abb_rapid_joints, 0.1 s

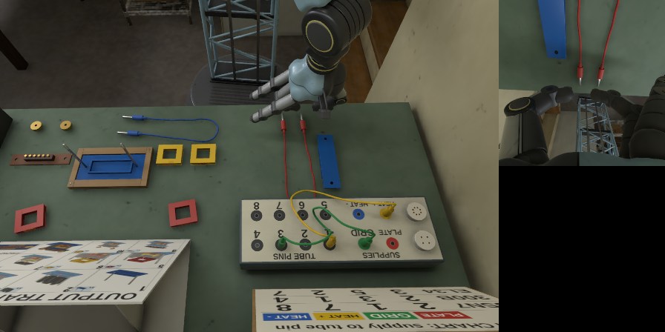R joints -2 60 30 99 143 -43 -46, 631 264 83, -17 -4 -98, 14 -99 1, 27, tips 0 -26 158, 30 125 157, 0 24 160, -30 124 158. Torso joints 702. Camera 1130 192 678, -48 -7 -88, -12 99 -2
MoveAbsJ [-1.6,59.5,30.5,99.0,142.8,-42.9,-46.1], vmax, fine, tool0;
g_MoveTo 27.5;
Set_thumb [0.0,-26.4,157.8];
Set_index [30.3,124.8,157.0];
Set_middle [0.0,24.4,159.8];
Set_ring [-30.3,123.8,157.9];
Set_torso [702.3];

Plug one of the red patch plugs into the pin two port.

MoveAbsJ [-1.9,61.1,30.7,96.6,143.6,-46.1,-47.1], vmax, fine, tool0;
g_MoveTo 27.7;
Set_thumb [0.0,-26.3,157.9];
Set_index [30.3,124.7,157.3];
Set_middle [0.0,25.1,159.8];
Set_ring [-30.3,125.2,157.3];
